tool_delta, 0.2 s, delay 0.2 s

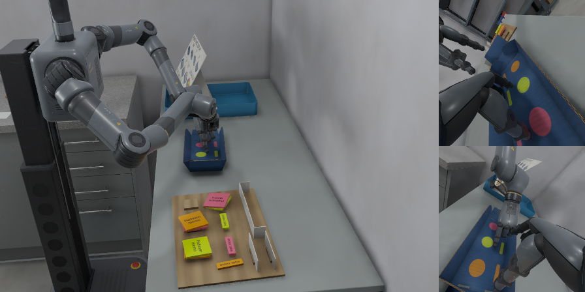R -66 781 1539, 0 99 11, 16 -10 98, 69, tips 17 -13 122, 29 101 125, 6 44 75, -13 40 67. L -73 879 1661, 30 95 5, -17 0 99, 67, tips 23 9 122, 29 -103 124, 6 -44 75, -13 -40 67. Base. Camera 909, -1 47 88, 100 3 0

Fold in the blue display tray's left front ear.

R510538521511500489501t500500500i500504498m500500500r500500500 L492510432507499484503t494503499i500497498m500500500r500500500 B500500501
